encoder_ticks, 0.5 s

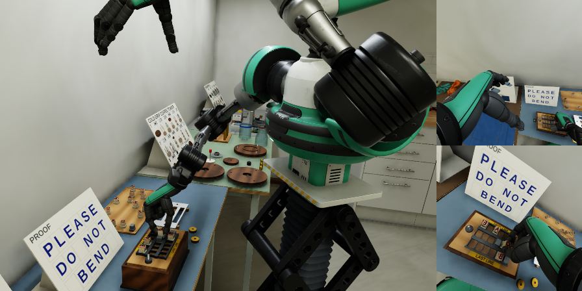R joints 32 44 -65 121 16 -87 101, 380 -108 103, -6 23 -97, 85 -50 -17, 4, tips 15 33 124, 16 58 125, 6 45 63, -10 43 56, -22 42 51. L joints 102 43 -56 105 83 -95 68, 453 83 596, 0 -35 -94, -100 0 0, 96, tips 15 12 123, 21 -106 124, 4 -106 125, -13 -107 122, -28 -104 102. Torso joints 347. Base. Camera 524 677 611, -34 -89 -31, -94 34 6
2407,2551,1309,3425,2234,1058,3196,4,15,33,124,16,58,125,6,45,63,-10,43,56,-22,42,51,3214,2535,1413,3245,2990,968,2822,96,15,12,123,21,-106,124,4,-106,125,-13,-107,122,-28,-104,102,347,0,0,2048

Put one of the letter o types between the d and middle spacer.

2437,2488,1278,3386,2209,966,3168,0,16,42,121,17,50,122,6,45,63,-10,43,56,-21,42,51,3214,2535,1413,3245,2991,968,2821,96,15,12,123,21,-106,124,4,-106,125,-13,-107,122,-28,-104,102,347,0,0,2048
